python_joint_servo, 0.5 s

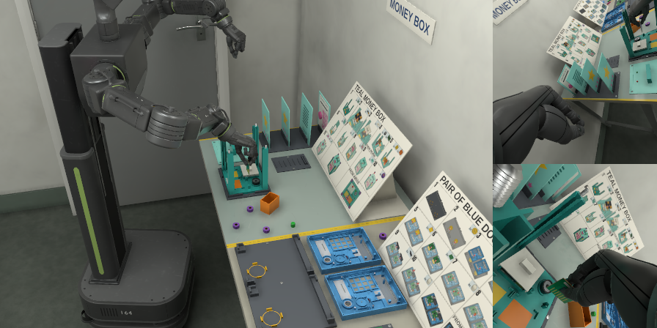R joints 94 47 -119 124 29 -68 79, 495 -163 100, 15 -22 -96, 96 26 9, 0, tips 13 33 104, 20 43 106, 5 44 106, -9 36 47, -18 35 43. L joints 110 92 -99 125 92 -62 5, 426 327 258, 1 0 -100, -88 48 -1, 0, tips 11 -32 104, 16 -40 105, 5 -37 59, -8 -34 52, -18 -33 47. Torso joints 727. Base. Camera 581 -1577 1092, -5 82 -58, 100 5 -2
right.servo_j([1.632, 0.818, -2.069, 2.165, 0.499, -1.187, 1.384])
right.gripper.move(0.000)
right.move_thumb(0.013, 0.033, 0.104)
right.move_index(0.020, 0.043, 0.106)
right.move_middle(0.005, 0.044, 0.106)
right.move_ring(-0.009, 0.036, 0.047)
right.move_little(-0.018, 0.035, 0.043)
left.servo_j([1.922, 1.608, -1.733, 2.183, 1.606, -1.083, 0.093])
left.gripper.move(0.000)
left.move_thumb(0.011, -0.032, 0.104)
left.move_index(0.016, -0.040, 0.105)
left.move_middle(0.005, -0.037, 0.059)
left.move_ring(-0.008, -0.034, 0.052)
left.move_little(-0.018, -0.033, 0.047)
torso.move(0.727)
base.move(0.000, 0.000, 0.000)

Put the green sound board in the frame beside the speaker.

right.servo_j([1.563, 0.802, -2.089, 2.132, 0.421, -1.175, 1.418])
right.move_thumb(0.015, 0.043, 0.101)
right.move_index(0.019, 0.039, 0.105)
right.move_middle(0.004, 0.039, 0.103)
left.servo_j([1.921, 1.609, -1.732, 2.185, 1.606, -1.084, 0.093])
left.move_thumb(0.012, -0.036, 0.104)
left.move_index(0.016, -0.042, 0.105)
